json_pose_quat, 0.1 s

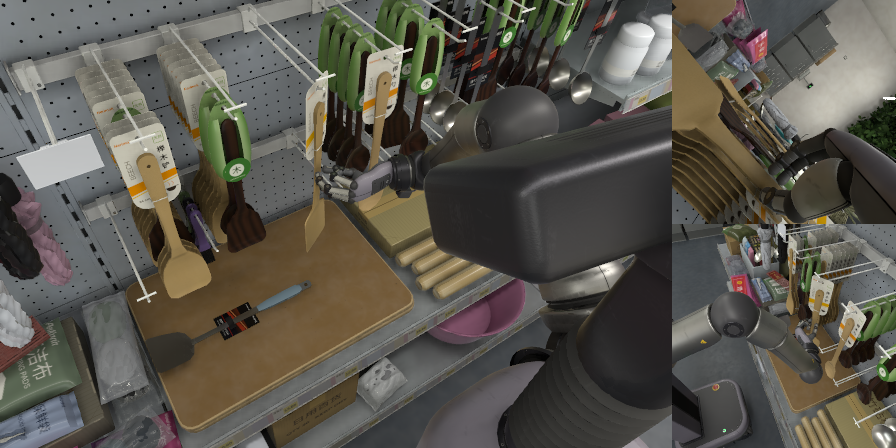R 577 -117 405, 85 52 0, -52 85 0, 12, tips 13 27 104, 20 51 105, 5 52 105, -8 34 55. Camera 36 216 1014, 54 -36 -76, -53 -85 2
{"arm": {"position": [0.577, -0.117, 0.405], "rotation": [0.682, -0.191, 0.680, 0.192], "gripper": 0.012, "thumb": [0.013, 0.027, 0.104], "index": [0.020, 0.051, 0.105], "middle": [0.005, 0.052, 0.105], "ring": [-0.008, 0.034, 0.055]}}

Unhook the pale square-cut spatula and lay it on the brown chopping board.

{"arm": {"position": [0.574, -0.120, 0.405], "rotation": [0.682, -0.191, 0.679, 0.193], "thumb": [0.013, 0.026, 0.104], "index": [0.020, 0.052, 0.105]}}
